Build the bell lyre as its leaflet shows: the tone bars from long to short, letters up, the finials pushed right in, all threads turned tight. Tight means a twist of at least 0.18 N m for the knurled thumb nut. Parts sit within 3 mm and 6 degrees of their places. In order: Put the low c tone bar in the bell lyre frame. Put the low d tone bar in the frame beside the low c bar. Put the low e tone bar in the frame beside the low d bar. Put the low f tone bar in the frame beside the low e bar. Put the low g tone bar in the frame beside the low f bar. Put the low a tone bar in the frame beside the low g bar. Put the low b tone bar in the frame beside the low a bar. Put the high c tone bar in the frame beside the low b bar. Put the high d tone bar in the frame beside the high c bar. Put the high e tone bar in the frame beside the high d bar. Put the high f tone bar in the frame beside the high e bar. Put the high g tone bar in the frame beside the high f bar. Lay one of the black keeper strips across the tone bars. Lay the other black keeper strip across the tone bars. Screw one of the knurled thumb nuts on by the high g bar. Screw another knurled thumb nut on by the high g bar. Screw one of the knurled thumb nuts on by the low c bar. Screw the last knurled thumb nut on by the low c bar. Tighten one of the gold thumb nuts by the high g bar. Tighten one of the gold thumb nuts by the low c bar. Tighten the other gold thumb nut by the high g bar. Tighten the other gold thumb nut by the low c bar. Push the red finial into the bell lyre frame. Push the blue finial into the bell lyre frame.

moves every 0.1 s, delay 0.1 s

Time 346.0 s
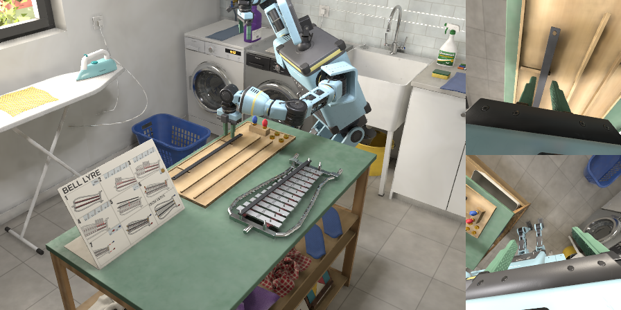C530 R511687886499600501468499595110e542654953 L490767753500600500581500441029e563724731

L493511489
L496513494
L498513498
L499512499
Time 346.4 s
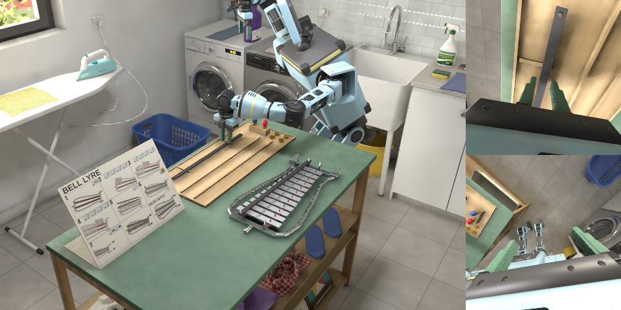C530 R511687886499600501468499595110e542654953 L488772750500600500581500441029e562725732

L500509500
L500506500
L500503500
hold
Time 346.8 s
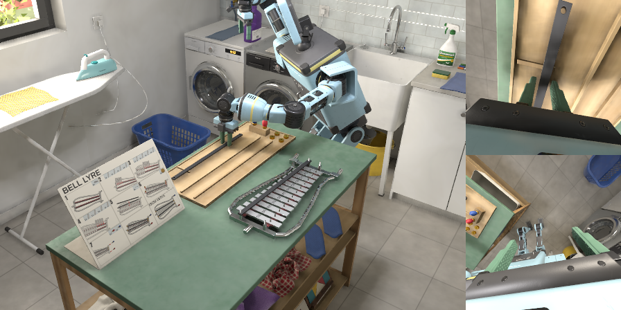C530 R511687886499600501468499595110e542654953 L487775749500600500581500441029e562727732

hold
hold
L500500500500500500471
hold
hold
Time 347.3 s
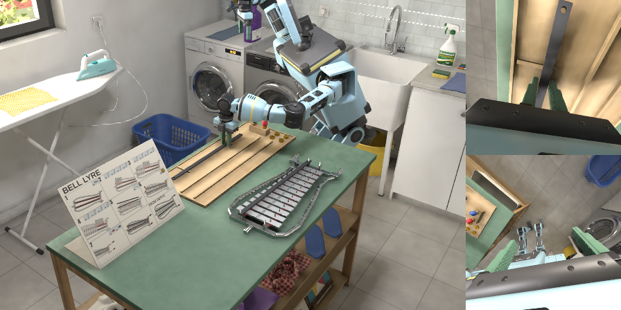C530 R511687886499600501468499595110e542654953 L487776749500600500581500441017e562727732

hold
L500497500
L500491500
L500480500
L501467499
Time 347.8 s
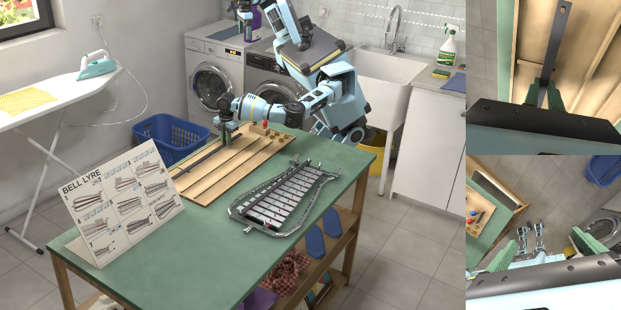C530 R510687886499600501468499595110e542654953 L487773749500600500581500441017e562726732

L507459494
L516460484
L526471474
L534486467
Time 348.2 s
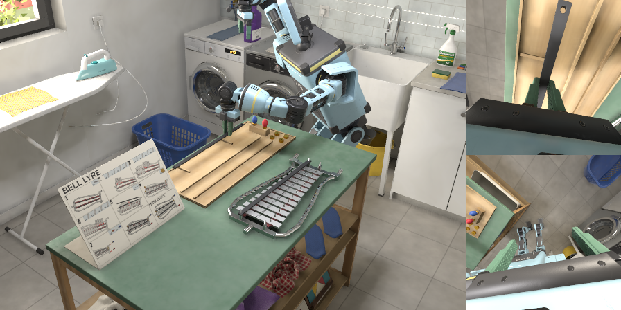C530 R510687886499600501468499595110e542654953 L492757745499600500581500441017e567719727

L539497463
L540500463
L540500463
L539500463
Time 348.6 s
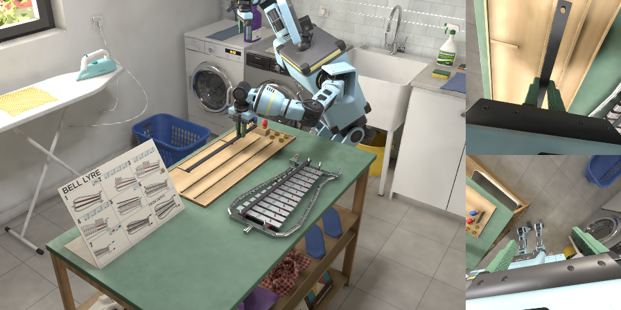C530 R511687886500600501468499595110e542654953 L507755731499600500581501441017e581719719

L539499463
L539500463
L540500463499499500500
L539500463
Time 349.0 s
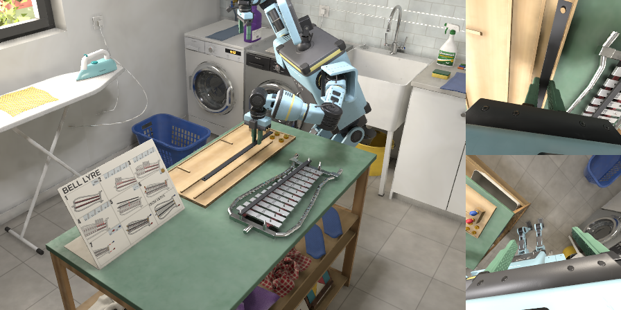C530 R511687886499600501468499595110e542654953 L527755714500600500581500441017e603719711

L539499462
L539500463
L540500463
L540499463
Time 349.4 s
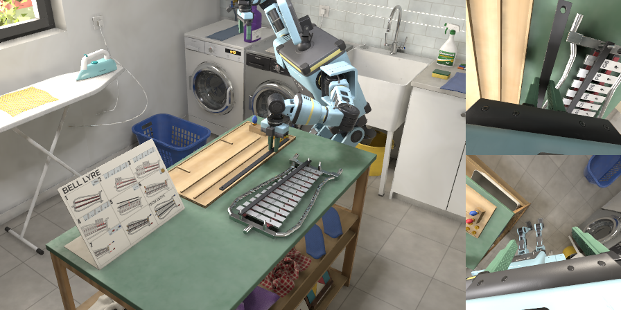C530 R511687886499600501468499595110e542654953 L542755700499600500581500442017e616719710

L539499462
L539500463
L539501463
L539502463
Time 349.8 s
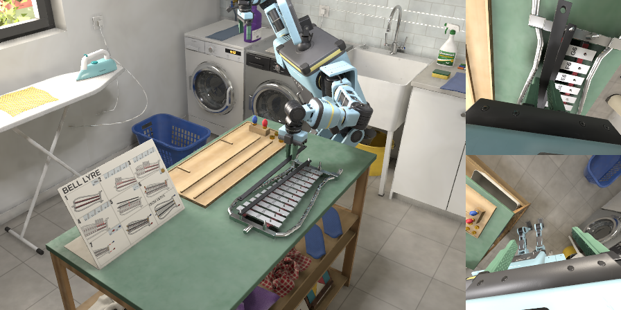C530 R511687886499600501468499595110e542654953 L559755684499600500581501441017e629717711

L532505470
L520510482499499500500
L509514492
L504513496499498500500
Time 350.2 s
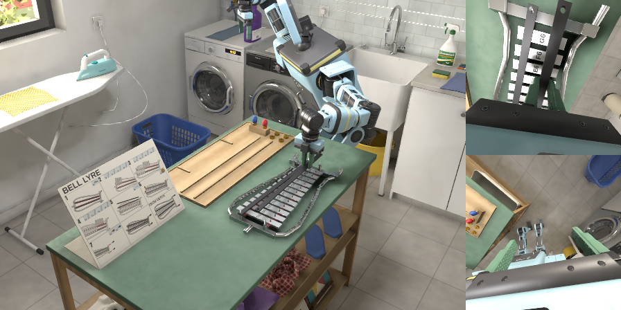C530 R511686886499600501468499595110e542654953 L573758671499600500582500442017e637716712

L502510498499497500500
L501507499
L501504499500499500500
hold
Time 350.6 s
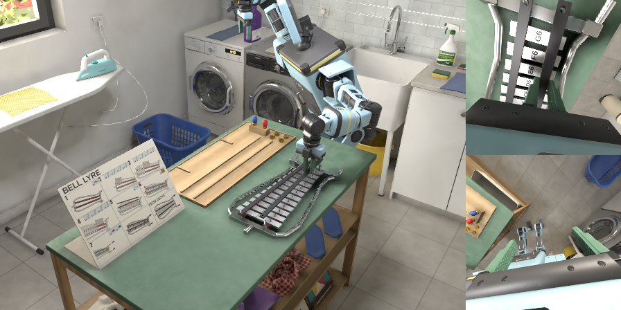C530 R511687886499600501468499595110e542654953 L574762670500600499583500444017e638716713

hold
hold
L500500501500499500500
L501503501
L502505501500499500500
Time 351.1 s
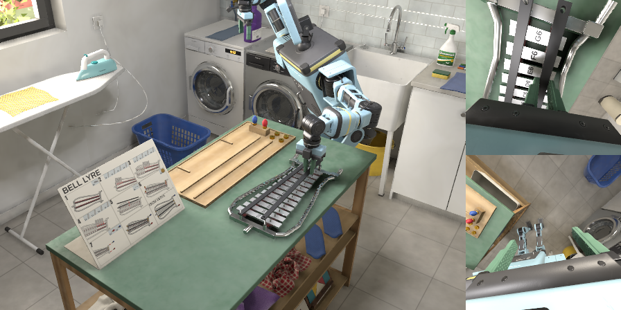C530 R511687886499600501468499595110e542654953 L574763670500600500584500446017e638717713

L502505500
L501505500499499501500
L500505500
L500505500500500500500
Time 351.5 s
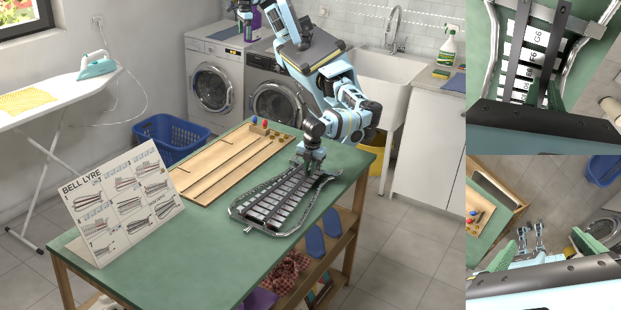C530 R511687886499600501468499595110e542654953 L575765670499600499584500446017e639716713

L500505500
L500506500
L500506500
L500506500
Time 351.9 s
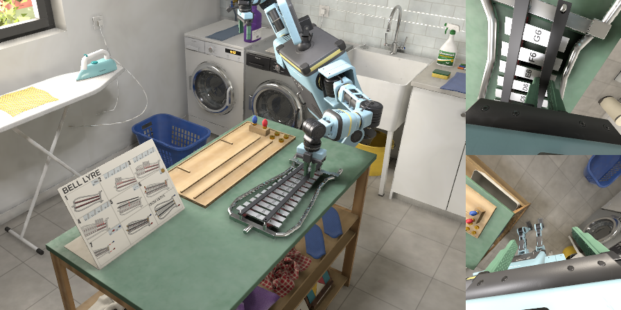C530 R511687886499600501468499595110e542654953 L575768670499600498584500446017e640716713

L500506500
L500506500
L500500500
hold
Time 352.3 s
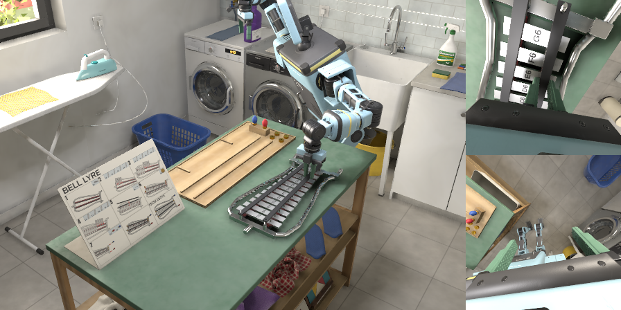C530 R511687886499600501468499595110e542654953 L575768670499600499584500446017e639717713

hold
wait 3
L500500500501500499500
hold
L500501500
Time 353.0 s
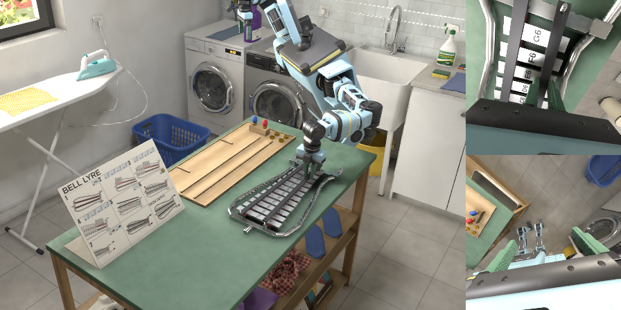C530 R511687886499600501468499595110e542654953 L575768670500600499584500446017e639717713

L500501500501499500500
hold
L500501500501500499500
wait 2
L499501501501501500500
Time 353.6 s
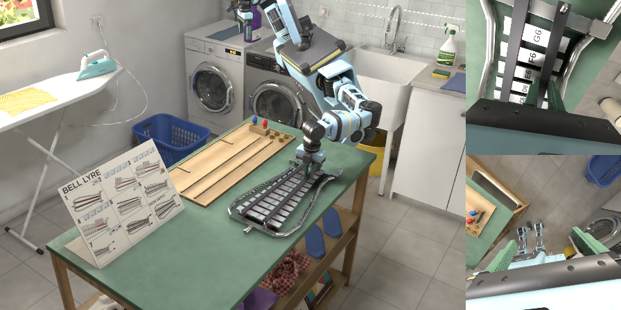C530 R511687886499600501468499595110e542654953 L575768670500600499585500447017e639717713

hold
hold
hold
L500499499
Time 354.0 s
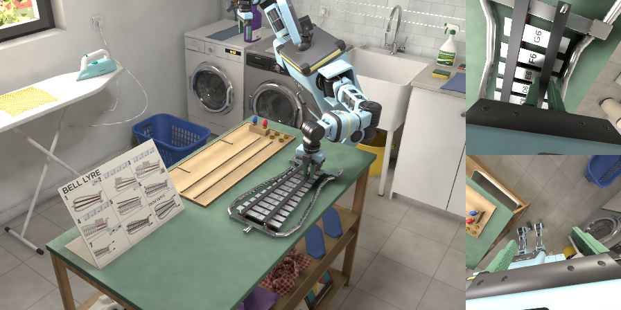C530 R510687886499600501468499595110e542654953 L575769671500600501584500446017e638717713

hold
hold
L500499500499499500500
hold
hold
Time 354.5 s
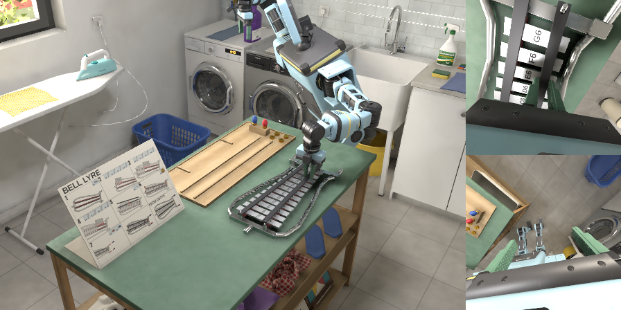C530 R511687886499600501468499595110e542654953 L575768670500600500584500447017e638717713

L501501500
L501501500500500500500
L500501500501500500500
hold
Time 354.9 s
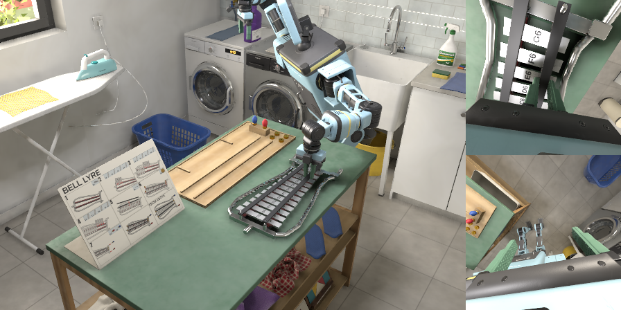C530 R511687886499600501468499595110e542654953 L575769670500600500584500446017e639717713

L500501500
L500501500500500499500
hold
hold
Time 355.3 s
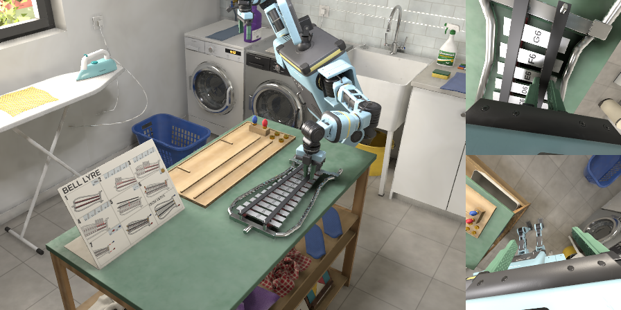C530 R511687886499600501468499595110e542654953 L575769670501600501584500446017e638717713

hold
L500500500500500501512
hold
hold
hold
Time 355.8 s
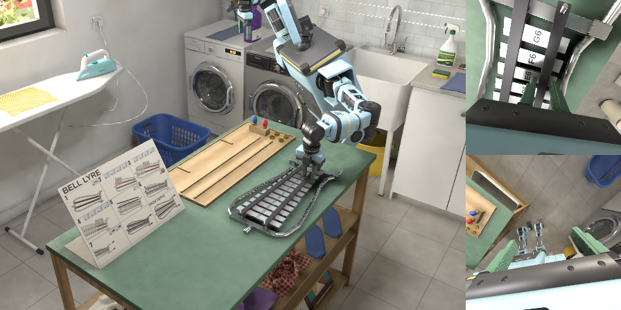C530 R511687886499600501468499595110e542654953 L575769670501600501584500446029e638717713

L500499500
L500493500
L500485500500499500500
L499472501500493500500
L498461505500486500500
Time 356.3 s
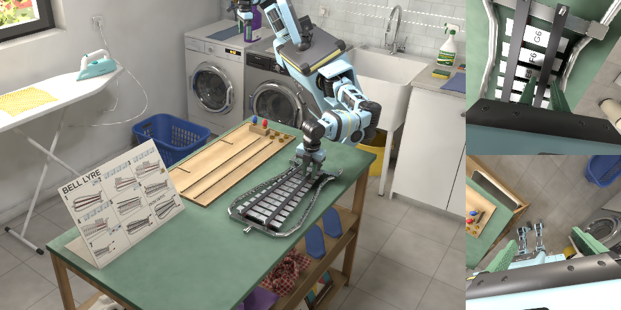C530 R511687886499600501468499595110e542654953 L575764671501600501585500448029e638717712

L494459516500480499500
L490465529500475499500
L486475539500472500500
L485483544500471500500
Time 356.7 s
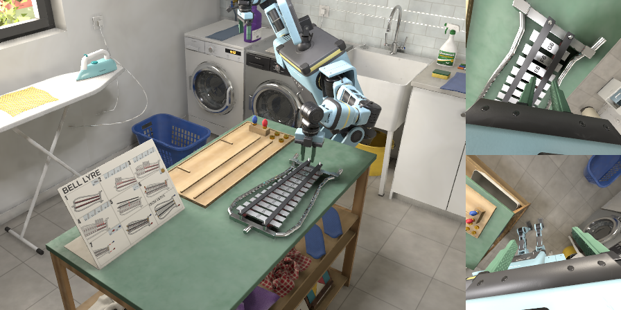C530 R510687886499600501468499595110e542654953 L571748679500600501598500478029e637716712

L484488546500471500500
L483489547500471500500
L483489547501472500500
L482489547501472500500
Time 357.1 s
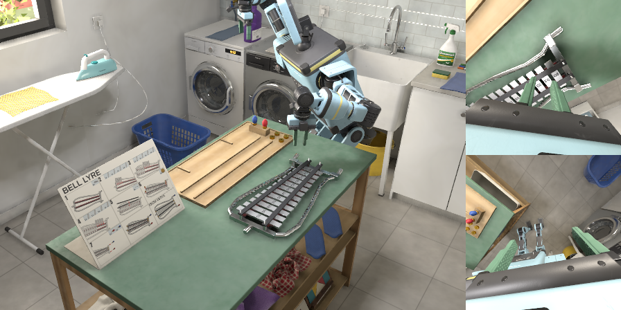C530 R511687886499600501468499595110e542654953 L565743697500600500599500516029e635715712

L483489547501472500500
L483488548501471500500e478499497
L483488547501471500500e474497497
L483489546501472501500e472495498
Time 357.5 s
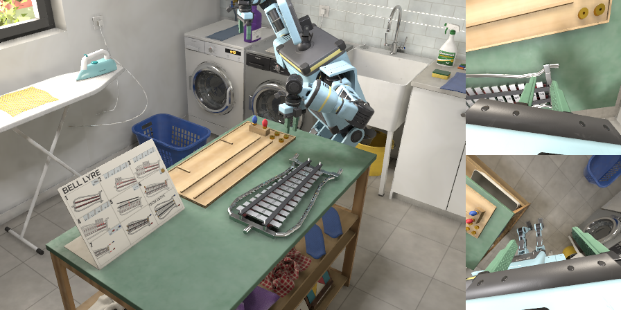C530 R511686886499600501468499595110e542653953 L558738717500600500583500555029e627716711

L486491539500477500500e476495498
L490493529500483500500e480494500
L495496516501490500500
hold
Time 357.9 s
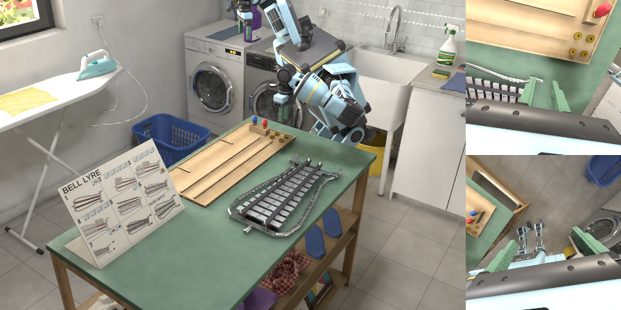C530 R510687886499600501468499595110e542654953 L551734735499600499558501581029e615713710

hold
hold
hold
B499501500
B496504499
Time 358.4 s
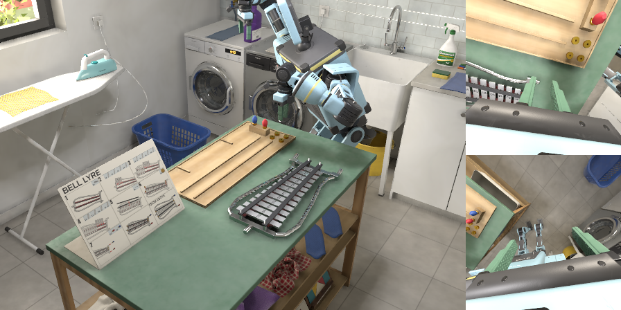C530 R511687886499600501468499595110e542654953 L551733735499600500557500582029e615713710

B494506498
B491509498
B488512497
B486514496
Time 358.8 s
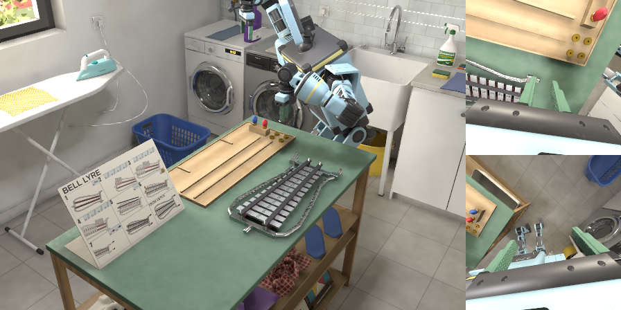C530 R514687885500600501468499595110e545654952 L553733734500600500558500582029e618713709

B484516496
B482519496
B479521495
B477523494
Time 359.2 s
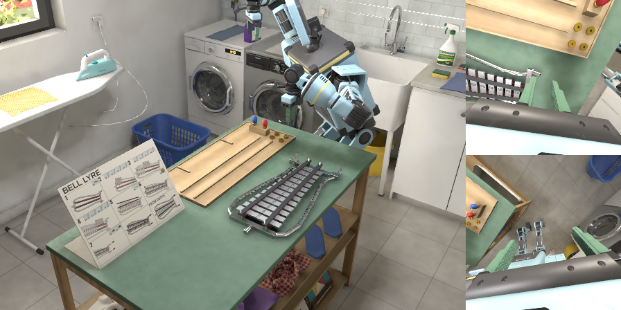C530 R524687881500600501470499595110e558654947 L562733729500600500559500581029e627713703

B475525493
B473527493
B471529493
B470531492
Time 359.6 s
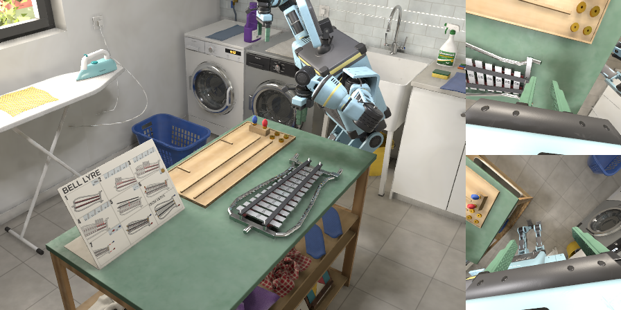C530 R537687877500600501471499596110e571654942 L572733724500600500560500580029e635713697

B468533491
B466535491
B465536491
B464536491
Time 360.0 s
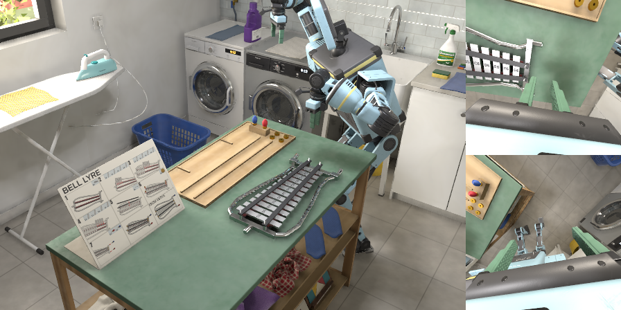C530 R558687869500600501474499597110e596654932 L588733715500600500562500578029e653713685

B463537491
B463538490
B462539490
B461540490
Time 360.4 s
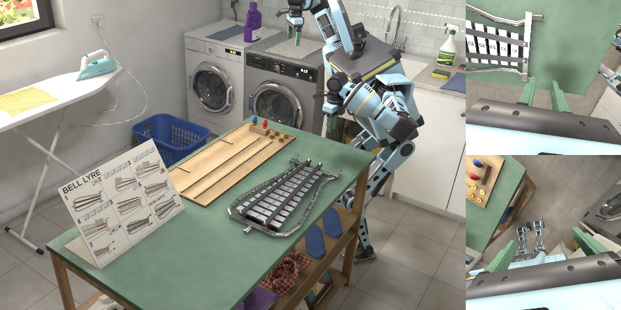C530 R576687861500600501477499597110e613654925 L602733706500600500564500576029e664713676

B461541490
L500500500 B460541490
B460540490
B461540490
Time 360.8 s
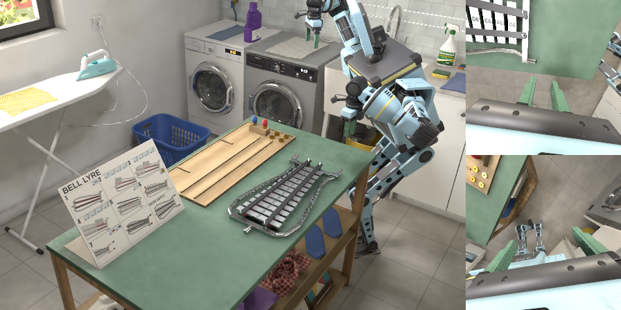C530 R600687849500600501480499598110e643654910 L622734694500600500567500574029e684713660

B462539490
B462539490
B462539490
B463538490
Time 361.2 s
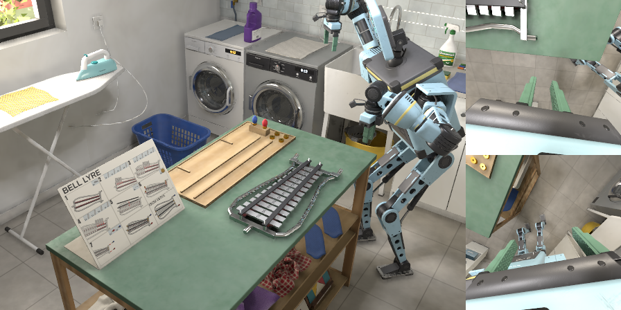C530 R619687840500600501483499598110e660654901 L636734684500600500569500572029e696713650

B463537490
B465536491
B466534492
B468533492
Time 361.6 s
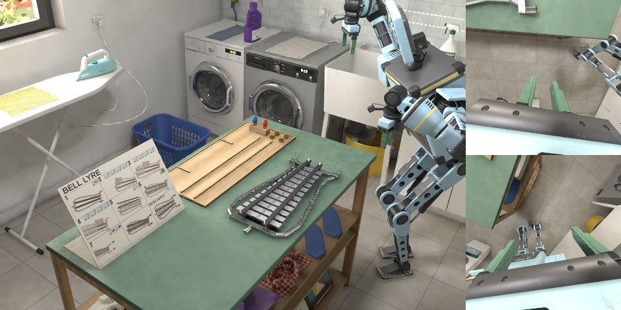C530 R641686828500600501486499599110e686654887 L653733672499600500571500570029e713713634

B469531492
B471530492
B473528493
B475526493
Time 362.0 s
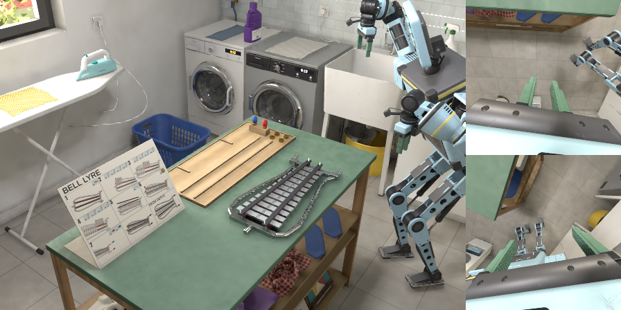C530 R657686819500600501488499599110e703654877 L665733662499600500573500568029e724713624

B477523494
B479521495
B481519495
B483517495
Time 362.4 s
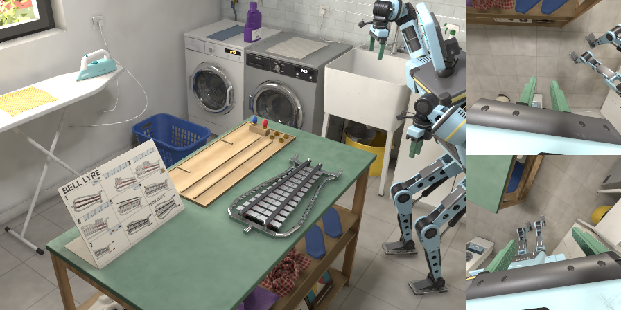C530 R669686812500600501490499599110e715654869 L674733655499600500574500567029e732713616

B485515496
B488512497
B491509498
B493507498
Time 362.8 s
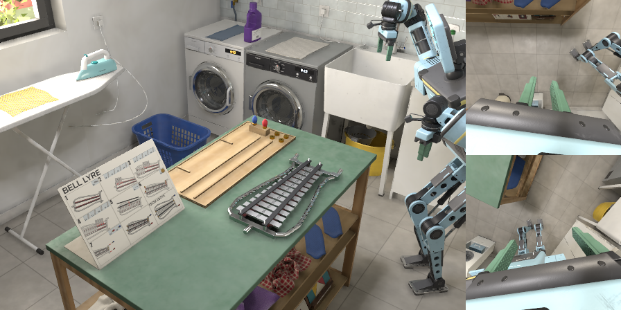C530 R676686807500600501491499600110e721654865 L679734651499600500575500566029e736713612

B496504499
hold
B500501500
B502503499
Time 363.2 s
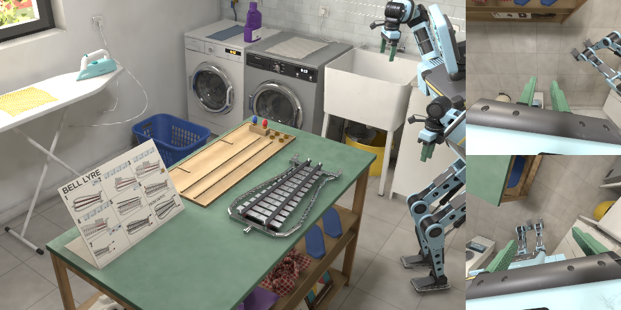C530 R678686806500600501491499600110e724654864 L681734649499600500575500566029e738713611

B503505499
B505507499
B506510498
B507512498
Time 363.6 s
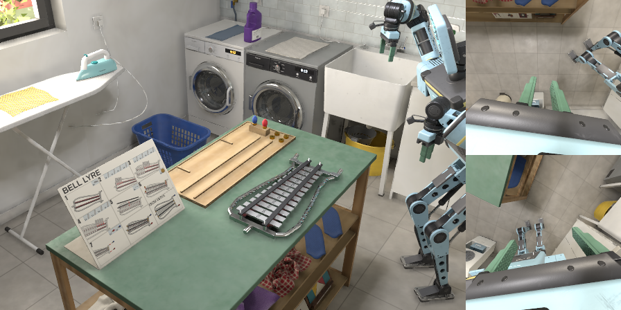C530 R676686804500600501492499600110e722654861 L679733647499600500575500566029e735713607

B508513497
B510515497
B511517497
B512519496
